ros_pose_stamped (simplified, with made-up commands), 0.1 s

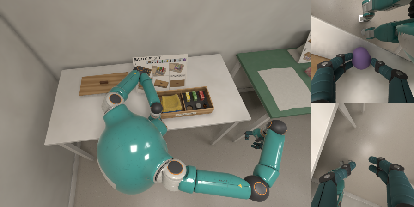R 529 -411 176, 1 1 -100, 0 -100 -1, 30, tips 0 -24 145, 12 23 147, -12 23 147. L 200 110 45, -11 8 -99, -97 21 13, 39, tips 0 27 145, 12 -29 146, -12 -28 146. Base. Camera -65 -248 1101, 32 39 -86, 75 -66 -2
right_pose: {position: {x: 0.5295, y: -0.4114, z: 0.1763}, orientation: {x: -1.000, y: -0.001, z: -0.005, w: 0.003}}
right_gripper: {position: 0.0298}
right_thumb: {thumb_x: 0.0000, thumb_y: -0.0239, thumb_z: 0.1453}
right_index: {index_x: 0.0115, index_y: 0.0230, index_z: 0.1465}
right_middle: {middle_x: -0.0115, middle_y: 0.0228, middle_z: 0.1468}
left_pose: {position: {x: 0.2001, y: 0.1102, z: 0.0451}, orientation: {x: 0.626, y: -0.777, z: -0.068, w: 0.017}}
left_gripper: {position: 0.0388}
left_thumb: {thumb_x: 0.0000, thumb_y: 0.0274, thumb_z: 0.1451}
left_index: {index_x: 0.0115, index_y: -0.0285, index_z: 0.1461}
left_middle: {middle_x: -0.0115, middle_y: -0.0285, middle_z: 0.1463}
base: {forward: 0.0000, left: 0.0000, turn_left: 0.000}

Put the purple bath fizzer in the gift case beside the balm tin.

right_pose: {position: {x: 0.5294, y: -0.4114, z: 0.1760}, orientation: {x: -1.000, y: -0.001, z: -0.005, w: 0.003}}
right_gripper: {position: 0.0299}
right_thumb: {thumb_x: 0.0000, thumb_y: -0.0241, thumb_z: 0.1452}
right_index: {index_x: 0.0115, index_y: 0.0228, index_z: 0.1465}
right_middle: {middle_x: -0.0115, middle_y: 0.0227, middle_z: 0.1469}
left_pose: {position: {x: 0.1999, y: 0.1102, z: 0.0512}, orientation: {x: 0.630, y: -0.772, z: -0.075, w: 0.020}}
left_gripper: {position: 0.0241}
left_thumb: {thumb_x: 0.0000, thumb_y: 0.0157, thumb_z: 0.1413}
left_index: {index_x: 0.0115, index_y: -0.0189, index_z: 0.1442}
left_middle: {middle_x: -0.0115, middle_y: -0.0186, middle_z: 0.1443}
base: {forward: -0.0001, left: 0.0000, turn_left: 0.000}
